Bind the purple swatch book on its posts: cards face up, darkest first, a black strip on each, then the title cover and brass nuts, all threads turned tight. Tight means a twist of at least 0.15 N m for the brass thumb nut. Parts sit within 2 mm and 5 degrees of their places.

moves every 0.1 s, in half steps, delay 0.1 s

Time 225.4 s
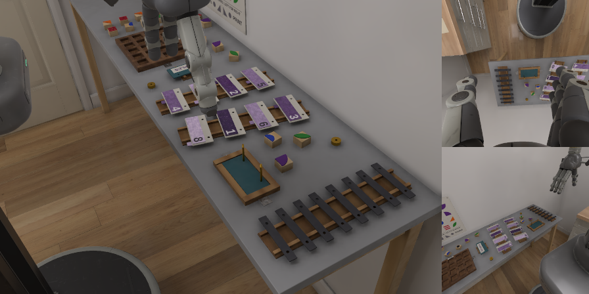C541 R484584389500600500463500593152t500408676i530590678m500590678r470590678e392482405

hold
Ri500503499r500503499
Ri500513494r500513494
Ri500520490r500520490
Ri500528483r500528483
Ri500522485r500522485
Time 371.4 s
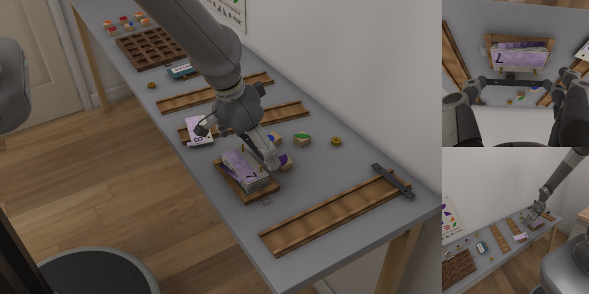C541 R508660429525595516451499587114t500430676i530595676m500568679r470594676e439513393

hold
hold
hold
R501500498502500501500
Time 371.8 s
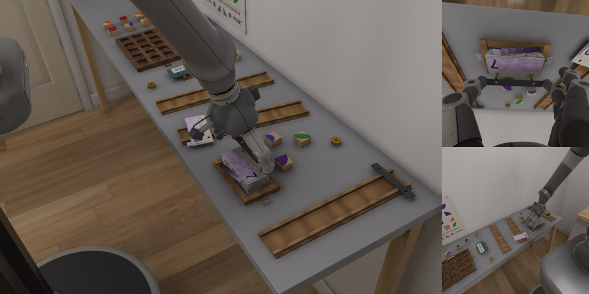C541 R508661429525596516451499587114t500430676i530595676m500568679r470594676e440514393

R502498497503498502500
R500500496
R500504496
R502510501
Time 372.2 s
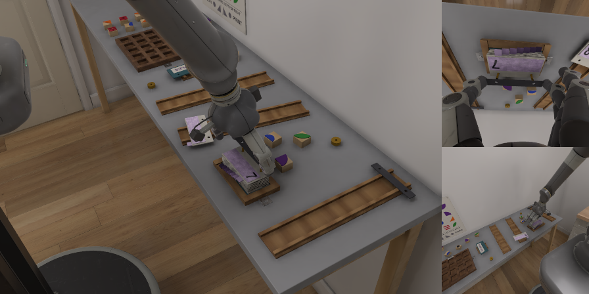C541 R508661428524596517450497587114t500430676i530595676m500568679r470594676e440515389

R502514501
R500514500
R500512500
R500508500
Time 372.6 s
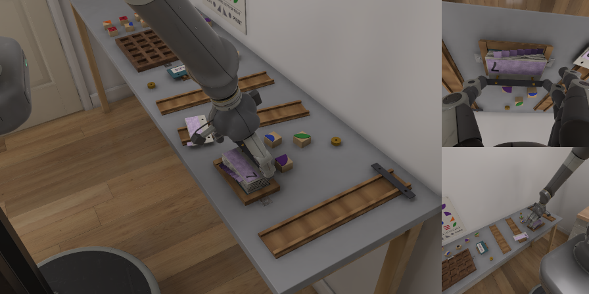C541 R508664428524596517450497586114t500430676i530595676m500568679r470594676e441517390

hold
hold
hold
R497500501
R497504501
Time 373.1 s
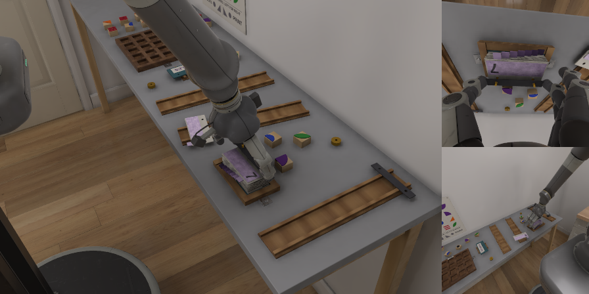C541 R508664428524596517450497586114t500430676i530595676m500568679r470594676e442517390

R500510500
R500516500
R500512500
hold
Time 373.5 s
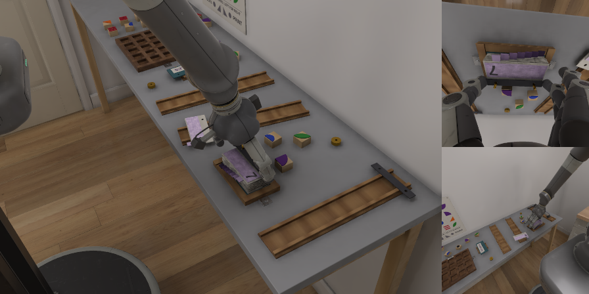C541 R508667428524596517450497586114t500430676i530595676m500568679r470594676e443518391

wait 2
Rt500508501m500487501
Rt500502500m500497500
Rt500499500m500501500
Rt500498500m500502500
